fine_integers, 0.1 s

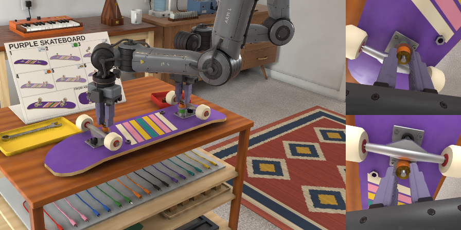R 271 -65 849, 0 0 -100, -99 16 0, 23. L 432 222 849, 0 0 -100, -99 16 0, 23. Base. Camera -144 1296 1411, 29 -87 -40, -94 -33 4
27101,-6500,84867,-20322,23912,-46,2272,43221,22204,84865,20305,-23968,-20,2272,0,0,0

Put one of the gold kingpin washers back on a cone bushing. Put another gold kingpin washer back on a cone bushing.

27102,-6500,84567,-20300,23933,-47,0,43221,22203,84565,20288,-23982,-22,0,-1,-2,-2
